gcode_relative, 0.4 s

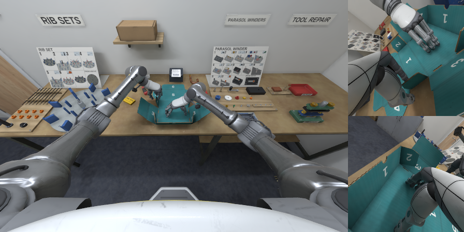R 621 -17 11, 1 3 -100, -1 100 3, 104, tips 9 -11 132, 25 113 135, 6 113 135, -11 113 132. L 744 123 49, 14 0 -99, -2 100 0, 19, tips 13 -18 134, 18 -60 136, 6 -47 80, -10 -43 71. Base. Head 0 52. Camera 128 0 623, 62 0 -78, 0 -100 0

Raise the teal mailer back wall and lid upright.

T1 G91 G1 X0.0 Y0.0 Z0.0 A0.0 B0.0 C0.0 S92.6
T1 M100 (middle) 0.0 -1.1 0.4
T2 G91 G1 X0.0 Y0.0 Z0.0 A0.0 B0.0 C0.0 S7.4
T2 M100 (thumb) 1.3 -7.2 0.0
T2 M100 (index) 0.2 2.8 -0.9
